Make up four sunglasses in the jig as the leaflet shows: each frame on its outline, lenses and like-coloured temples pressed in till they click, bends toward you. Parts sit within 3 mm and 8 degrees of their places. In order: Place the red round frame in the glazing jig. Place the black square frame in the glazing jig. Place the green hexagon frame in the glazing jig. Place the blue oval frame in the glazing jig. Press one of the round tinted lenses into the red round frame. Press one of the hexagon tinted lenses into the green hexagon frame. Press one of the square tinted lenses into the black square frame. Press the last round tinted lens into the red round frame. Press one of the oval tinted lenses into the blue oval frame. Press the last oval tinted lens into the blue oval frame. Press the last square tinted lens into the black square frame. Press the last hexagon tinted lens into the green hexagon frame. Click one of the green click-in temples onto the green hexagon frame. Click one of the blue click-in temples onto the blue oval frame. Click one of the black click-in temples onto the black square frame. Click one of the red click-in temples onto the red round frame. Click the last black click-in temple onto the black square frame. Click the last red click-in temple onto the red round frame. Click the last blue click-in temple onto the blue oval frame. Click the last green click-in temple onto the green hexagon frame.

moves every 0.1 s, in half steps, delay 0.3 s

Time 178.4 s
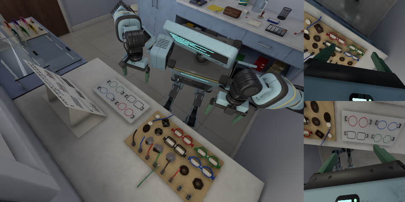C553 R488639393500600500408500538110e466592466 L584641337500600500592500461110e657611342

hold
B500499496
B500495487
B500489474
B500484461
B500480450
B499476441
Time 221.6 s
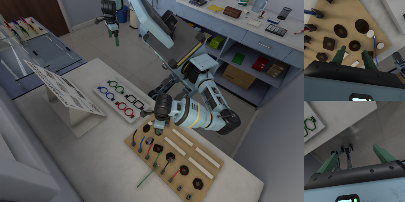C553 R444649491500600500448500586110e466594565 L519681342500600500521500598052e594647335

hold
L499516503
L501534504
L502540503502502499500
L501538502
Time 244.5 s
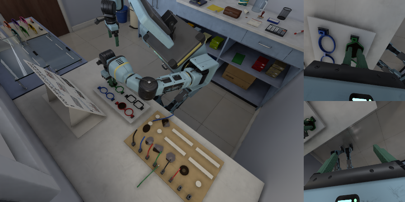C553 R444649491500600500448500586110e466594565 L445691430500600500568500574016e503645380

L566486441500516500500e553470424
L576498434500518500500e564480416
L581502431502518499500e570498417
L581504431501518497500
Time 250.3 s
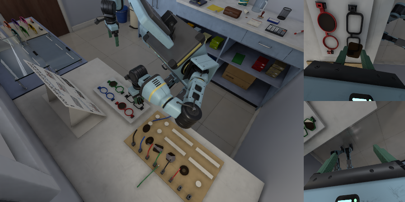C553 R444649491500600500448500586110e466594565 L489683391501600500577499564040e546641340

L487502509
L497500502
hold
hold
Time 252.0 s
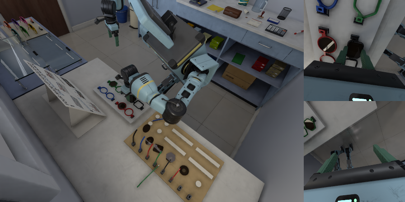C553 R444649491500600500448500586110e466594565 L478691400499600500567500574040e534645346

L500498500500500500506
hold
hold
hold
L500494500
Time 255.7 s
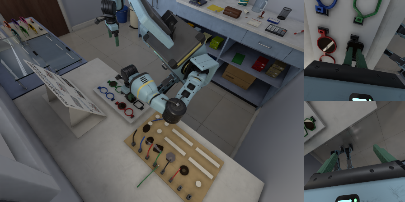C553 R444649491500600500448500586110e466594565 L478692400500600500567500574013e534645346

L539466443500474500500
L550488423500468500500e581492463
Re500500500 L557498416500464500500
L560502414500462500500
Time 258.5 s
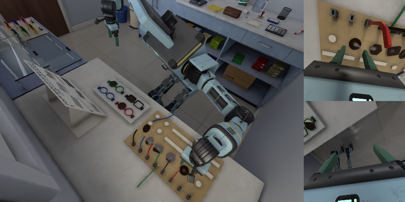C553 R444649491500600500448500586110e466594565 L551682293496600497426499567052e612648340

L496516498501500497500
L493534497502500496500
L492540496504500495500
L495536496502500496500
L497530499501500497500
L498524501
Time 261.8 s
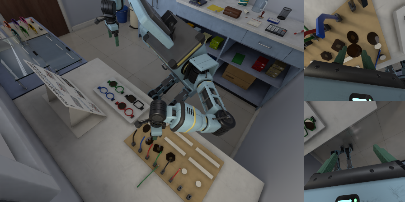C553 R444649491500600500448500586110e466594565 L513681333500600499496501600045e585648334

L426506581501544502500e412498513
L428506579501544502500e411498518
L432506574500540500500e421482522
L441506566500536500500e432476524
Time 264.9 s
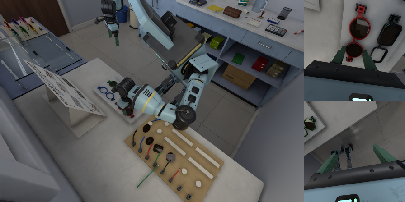C553 R444649491500600500448500586110e466595565 L476691374499600500568500573051e545649340

hold
L500500500499500498495
hold
hold
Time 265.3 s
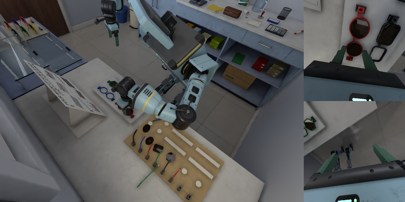C553 R444649491500600500448500586110e466595565 L476690374499600500568500573051e545648340

L500500500500500500495
hold
L500500500500500500495
hold
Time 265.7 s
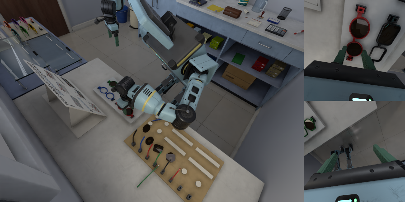C553 R444649491500600500448500586110e466595565 L476690374500600500568500573046e544648340

L500500500500500500495
hold
L500500500500500500495
hold
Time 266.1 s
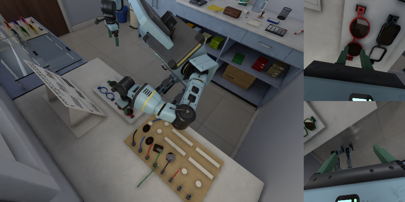C553 R444649491500600500448500586110e466595565 L476690374500600500568500573036e544648340

L500500500500500500495
hold
L500500500500500500495
hold
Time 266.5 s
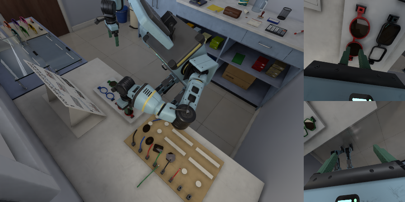C553 R444649491500600500448500586110e466595565 L476690374500600500568500573026e544648340

hold
L500502500
L502508499
L502512499
L500508500500500500497
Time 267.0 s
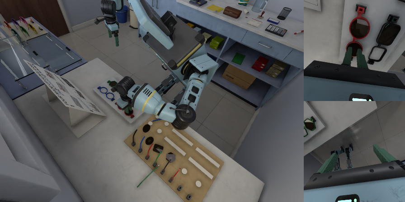C553 R444649491500600500448500586110e466595565 L476690374500600500568500573016e544648340

hold
L500500500
hold
hold
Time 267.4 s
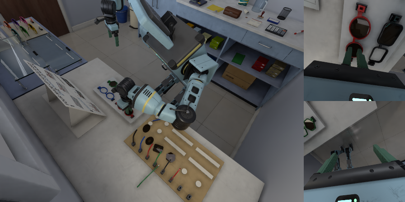C553 R444649491500600500448500586110e466595565 L476691374500600500568500573013e545649340

hold
L500508500
L500516500
L500522500
L500528500
L500528500
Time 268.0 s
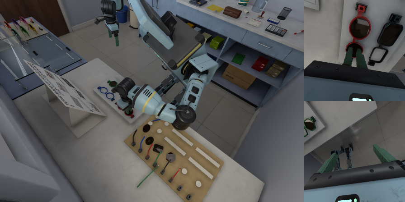C553 R444649491500600500448500586110e466595565 L476691374500600500568501573013e545649340

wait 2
L500510500
L500492500
L502460499
L503432498501500502532
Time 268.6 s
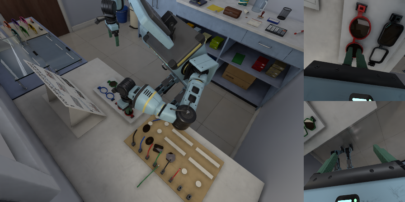C553 R444649491500600500448500586110e466595565 L476692374499600499568501573013e545649340

L507442493501506502500e509466499
L513468487502516499500e517466496
L520486477503538498500e528476491
L529494468505560497500
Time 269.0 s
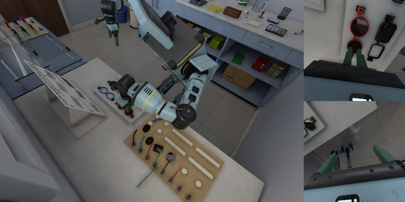C553 R444649491500600500448500586110e466595565 L477684374500600500568500573021e544646340

L538502460507574496500
L542508455509580496500
L545510453509580496500
L545510453509580499500
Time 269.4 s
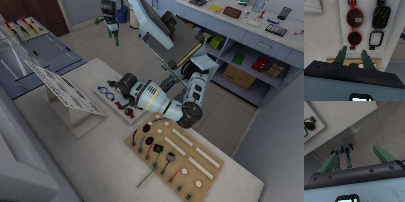C553 R444649491500600500448500586110e466595565 L481679369501600502586498552045e550641339

L545510453510580501500e548506489
L544510454512580499500
L540508456512574499500
L535508462510564501500
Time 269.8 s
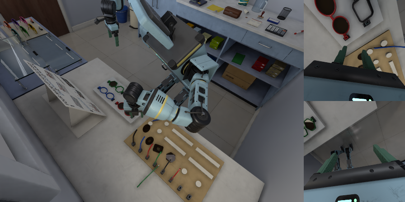C553 R444649491500600500448500586110e466595565 L491681359506600507600495493045e560645335

L525506473506546501500e522498497
L516504484503528501500e516486499
L507500493502514499500e507488500
hold
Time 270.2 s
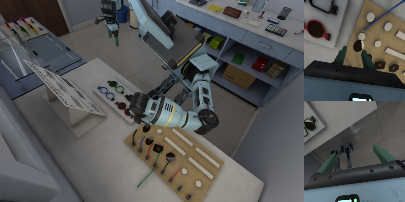C553 R444649491500600500448500586110e466594565 L500683349510599510581498441045e569647334

hold
hold
hold
L501518502502490499500
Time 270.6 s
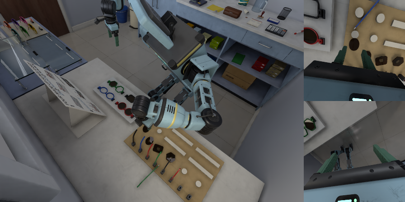C553 R444649491500600500448500586110e466594565 L502683347512599510572499431045e571645334

L502536503505480497500
L505542504504480495500
L504540507502484496500
L503534505
L502524503
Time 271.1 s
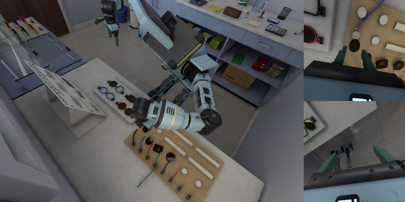C553 R444649491500600500448500586110e466594565 L502687348512598513577499436045e571647334

L501512502
hold
hold
L500500500500500500490
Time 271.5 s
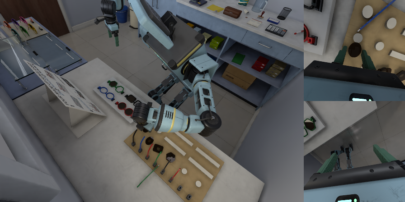C553 R444649491500600500448500586110e466594565 L503694348513598515581498442045e572649333

hold
hold
hold
hold
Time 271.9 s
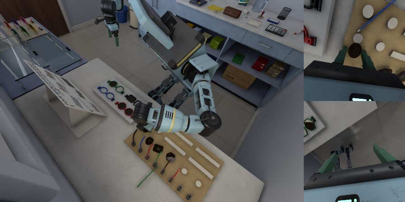C553 R444649491500600500448500586110e466594565 L503695349513598515581498442038e573650333

hold
L498482497500500500505
L496460493
L489442495500498500500
L481436503500496500500
L460454527497482499500e458474506
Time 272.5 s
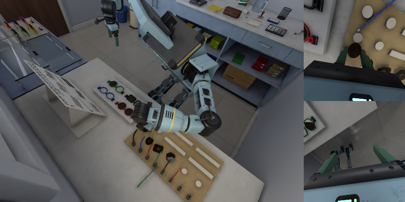C553 R444649491500600500448500586110e466594565 L503692348513598515581498442038e572649333

L441482549493466497500e446480510
L429498567492458498500e432488514
L422502574490454499500e424492520
L421502577490454499500e417488527
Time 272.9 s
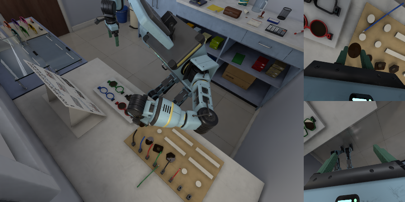C553 R444649491500600500448500586110e466595565 L496681352512598515587497451038e566644334

L421504577490454499500e420484532
L421504577491454501500
L421504577491454501500
L421502577491454501500
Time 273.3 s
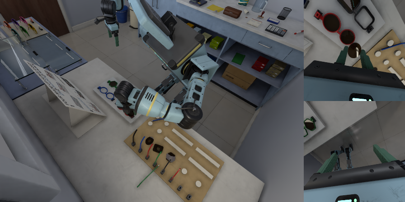C553 R444649491500600500448500586110e466595565 L479682368509599511598493483038e549642339

L421502577492452503500
L421502577493452504500
L421504577495454503500
L420504578495454503500
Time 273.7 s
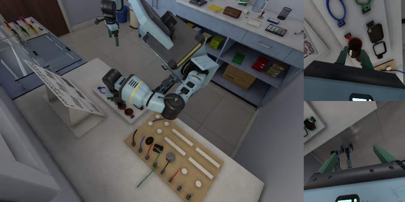C553 R444649491500600500448500586110e466594565 L462683385506600507598493519038e531639349

L420504575492454503500
L427502571492456503500
L436502562495462503500
L453502546498472504500
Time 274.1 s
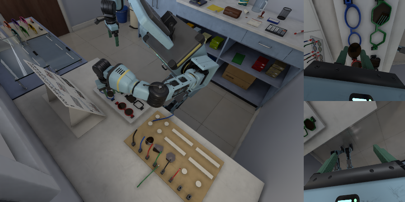C553 R444649491500600500448500586110e466594565 L446683400503600504587496549038e514637364

L470502527498482504500
L485500510
hold
L500500500500500500500
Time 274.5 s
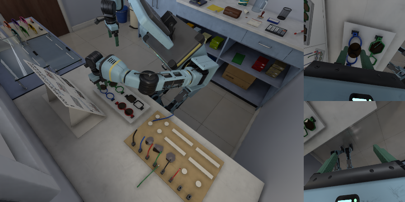C553 R444649491500600500448500586110e466594565 L432684415500600501569499573038e503637383

hold
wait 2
L503514501
L504528499499500498500
L504530499
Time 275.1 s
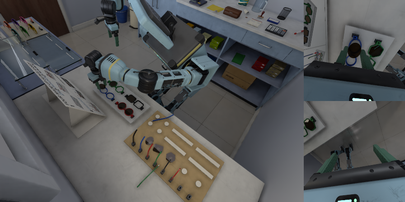C553 R444649491500600500448500586110e466594565 L431684415499600500567500574038e502637385

L503526501
L500520500
L500516500
L500510500
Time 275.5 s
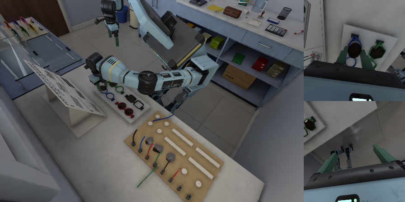C553 R444649491500600500448500586110e466595565 L432688416500600500567500574038e502639384

hold
hold
L500502500
L500498500500500500510
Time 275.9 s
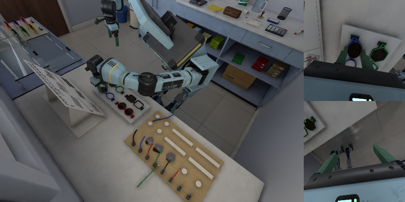C553 R444649491500600500448500586110e466594565 L432691416500600500567500574038e502641384

L500498500500500500505
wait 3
L500494500
L500490500500500500495
hold
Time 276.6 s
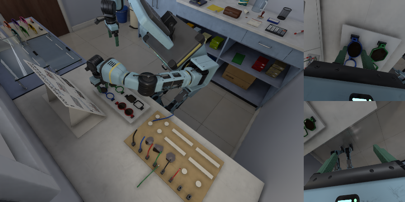C553 R444649491500600500448500586110e466595565 L432691416500600500567500574043e502640384

L500498500500500500495
L500500500
L500500500500500500495
hold
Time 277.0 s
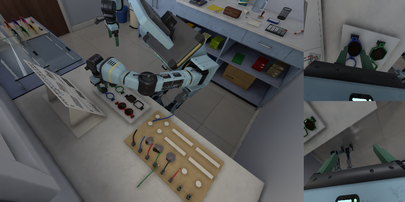C553 R444649491500600500448500586110e466594565 L432690416500600500567500574038e502640384

L500500500500500500495
hold
L500500500500500500495
hold
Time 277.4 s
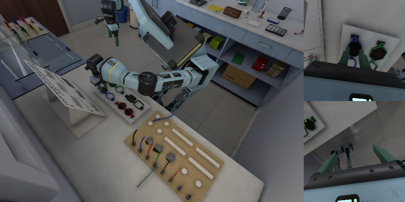C553 R444649491500600500448500586110e466594565 L432690416500600500567500574023e502640384

L500500500500500500496
hold
L500502500
L500508500
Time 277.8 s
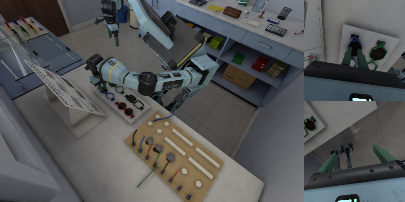C553 R444649491500600500448500586110e466594565 L432690416500600500567500574014e502640384

L500512500
L500508500
hold
hold
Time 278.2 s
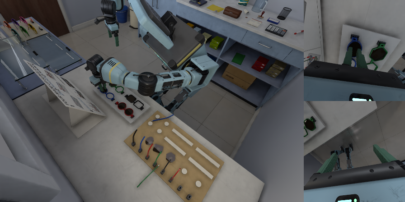C553 R444649491500600500448500586110e466594565 L432691416500600500567500574014e502640384

L500510500
L500518500
L500524500e497502502
L500530500e497504502
Le497512499
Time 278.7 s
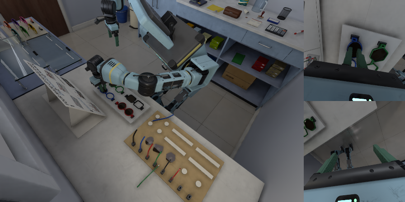C553 R444649491500600500448500586110e466594565 L432692416500600500567500574014e502641384

hold
hold
hold
L500512500
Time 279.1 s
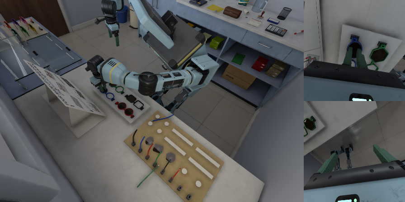C553 R444649491500600500448500586110e466594565 L432692416499600500567501574014e502640384

L500490500
L502456499
L507426493500504500531
L525436473498514501500
L544464451497526499500
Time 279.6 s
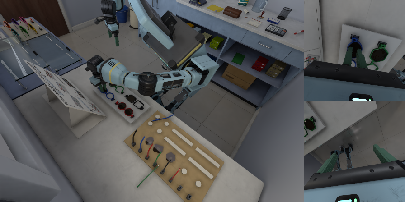C553 R444649491500600500448500586110e466594565 L432692416500600500567500574014e502640384

L559488434497536499500
L566500427498540501500
L571506423496542501500
L571506423496542501500
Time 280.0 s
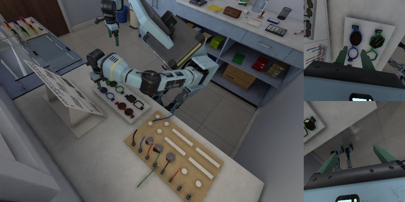C553 R444649491500600500448500586110e466594565 L437679410500600498575501566045e506633377

L570506422497540499500
L570506422497540499500
L571506423496542501500e580504439
L570506424496542501500e584504446
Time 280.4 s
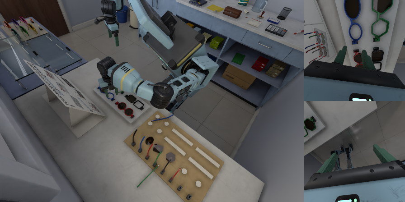C553 R444649491500600500448500586110e466594565 L452679393497600496592504540045e521634358

L570506424496540498500
L570506422496540498500
L571506423494540499500
L571506423493540497500
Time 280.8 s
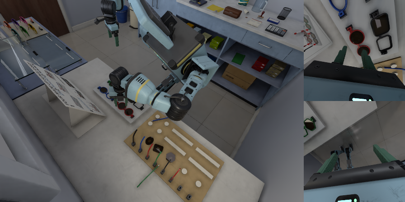C553 R444649491500600500448500586110e466595565 L468681376495600494599506509045e539636344

L570504424493542497500e588508477
L570504424494542499500e590508483
L570506422494540499500e589512489
L569506423493540497500
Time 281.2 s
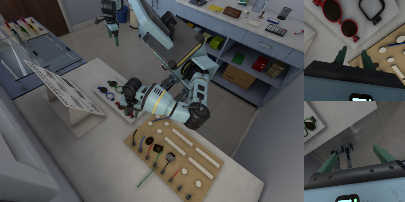C553 R444649491500600500448500586110e466595565 L483682359493599492597505478045e558639336

L564504431494538499500
L556504441494534499500
L540504456496524498500
L523502473499514498500
